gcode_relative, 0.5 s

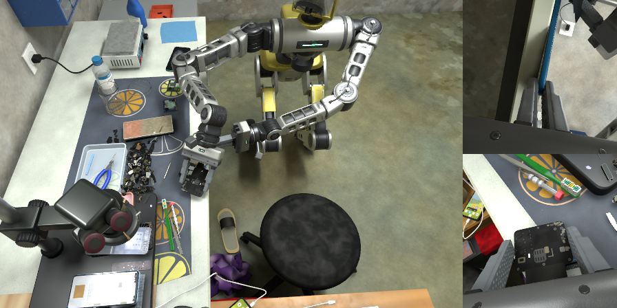R 623 -438 34, 62 -33 -72, -40 -91 7, 66. L 456 -379 1, 27 -96 3, 0 3 100, 7. Camera 1119 -350 858, -59 3 -81, 6 100 -1

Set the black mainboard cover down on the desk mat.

T1 G91 G1 X43.9 Y-1.1 Z4.1 A0.7 B-6.3 C13.2 S60.2
T2 G91 G1 X0.0 Y0.0 Z0.0 A0.0 B0.0 C0.0 S0.0
